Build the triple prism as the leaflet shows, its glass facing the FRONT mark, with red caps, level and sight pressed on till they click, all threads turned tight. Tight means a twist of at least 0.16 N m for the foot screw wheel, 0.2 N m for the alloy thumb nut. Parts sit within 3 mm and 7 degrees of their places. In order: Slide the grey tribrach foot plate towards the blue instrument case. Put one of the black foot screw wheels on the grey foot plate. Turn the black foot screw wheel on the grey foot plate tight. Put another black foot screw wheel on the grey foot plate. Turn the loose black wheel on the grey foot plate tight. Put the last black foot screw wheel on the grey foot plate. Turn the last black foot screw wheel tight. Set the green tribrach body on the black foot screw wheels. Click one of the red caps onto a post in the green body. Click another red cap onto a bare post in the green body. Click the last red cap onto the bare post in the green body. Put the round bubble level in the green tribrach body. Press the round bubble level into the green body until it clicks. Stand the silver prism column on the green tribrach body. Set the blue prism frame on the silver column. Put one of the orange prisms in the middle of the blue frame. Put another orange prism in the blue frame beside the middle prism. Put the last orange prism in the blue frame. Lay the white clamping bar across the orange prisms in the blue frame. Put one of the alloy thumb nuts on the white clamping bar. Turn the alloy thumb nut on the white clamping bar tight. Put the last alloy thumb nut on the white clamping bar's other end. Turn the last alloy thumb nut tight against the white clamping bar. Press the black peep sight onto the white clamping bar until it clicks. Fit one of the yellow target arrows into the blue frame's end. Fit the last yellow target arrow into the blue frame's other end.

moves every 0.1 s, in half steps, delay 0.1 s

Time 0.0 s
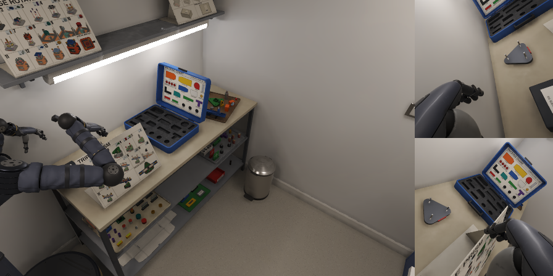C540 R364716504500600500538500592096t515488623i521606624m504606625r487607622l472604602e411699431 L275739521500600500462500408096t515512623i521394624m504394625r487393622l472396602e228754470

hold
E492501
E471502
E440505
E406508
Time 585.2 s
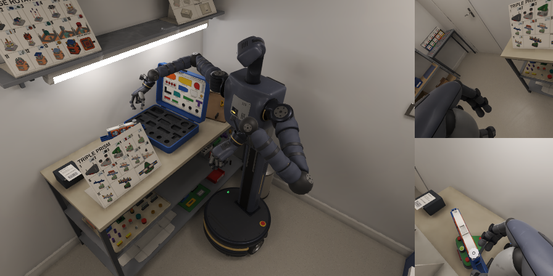C540 R402725598501583444405518526039t515520624i524574625m506574625r490540566l479539559e491676665 L521701449501600500594499533021t515471625i524435625m507435625r490459566l479461560e600699423

R533456527523488512500
R531452525525490512500
R531446525527488513500e529502509
R539428526537486512500
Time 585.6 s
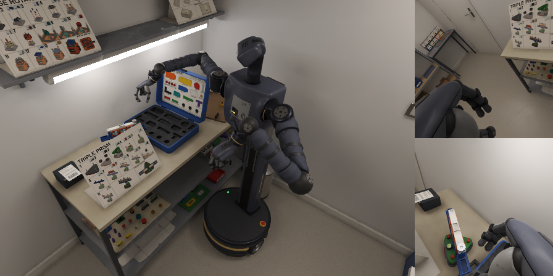C540 R409716604496591460402504519039t515520624i524574625m506574625r490540566l479539559e500674668 L521701449501600500594499533021t515471625i524435625m507435625r490459566l479461560e600699423

R545408526546484514500
R550398519553480509500
R552398513555478505500
R541420504546482499500e467492491
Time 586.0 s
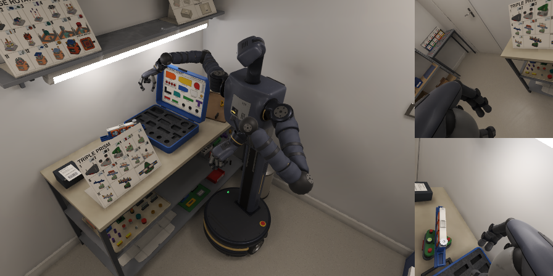C540 R420695611490599495401490504039t515520624i524574625m506574625r490540566l479539559e503671669 L521701449500600500594499533021t515471625i524435625m507435625r490459566l479461560e601699423

R526448497534486497500
R510474495520492496500
hold
R500500500
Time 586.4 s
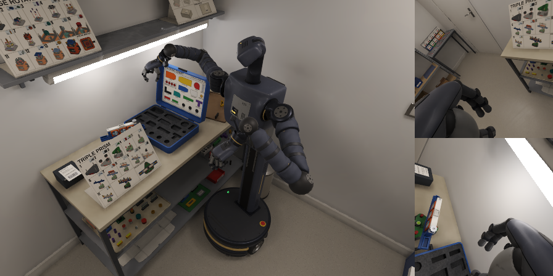C540 R424686612490598515401491494039t515520624i524574625m506574625r490540566l479539559e497671667 L521701448500600500594499533021t515471625i524435625m507435625r490459566l479461560e601699423

hold
hold
B500500494
B500500483
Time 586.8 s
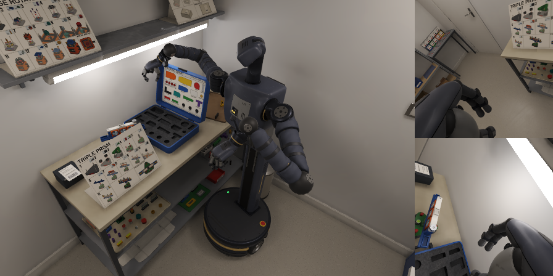C540 R425686612491598515401491494039t515520624i524574625m506574625r490540566l479539559e498671668 L521701449500600500594499533021t515471625i524435625m507435625r490459566l479461560e600699423

B500500470
R500500504 B500500458
R501500506 L499498504 B500500448
B500500439
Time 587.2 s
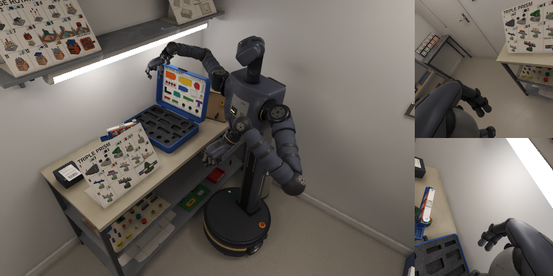C540 R431686627492598516400492503039t515520624i524574625m506574625r490540566l479539559e511671676 L510701454500600500597499523021t515471625i524435625m507435625r490459566l479461560e584699421

R500500502 L498500502 B500500432
B500500426
B500500422
B500500421
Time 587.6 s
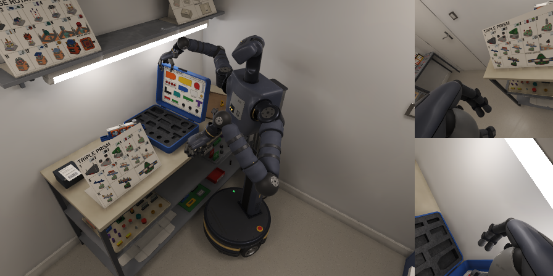C540 R445686651495598517403492521039t515520624i524574625m506574625r490540566l479539559e531671684 L493701467501600500600499506021t515471625i524435625m507435625r490459566l479461560e562699421

R503500501 B500500422
B500500425
B500500430
B500500437
